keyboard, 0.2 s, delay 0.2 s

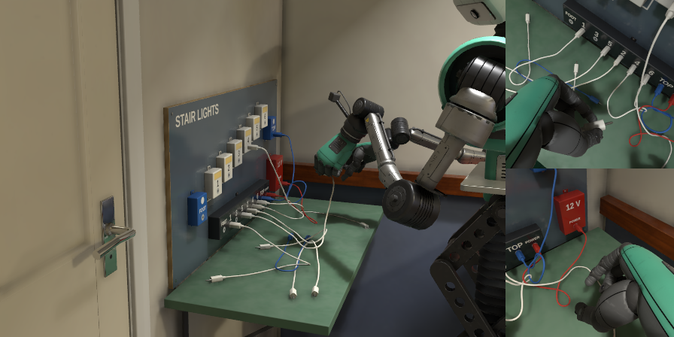R 272 430 1757, -57 80 -15, -27 -1 96, 14, tips 15 27 124, 16 68 125, 6 43 74, -10 40 66, -22 39 60. L 199 382 1617, -4 74 68, 77 -41 50, 1, tips 16 -35 124, 16 -57 126, 6 -45 63, -10 -43 56, -22 -41 51. Base. Camera 1389, 0 23 97, 100 -1 0

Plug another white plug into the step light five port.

L> a33 r22 w30 i4 q10 l3 x1
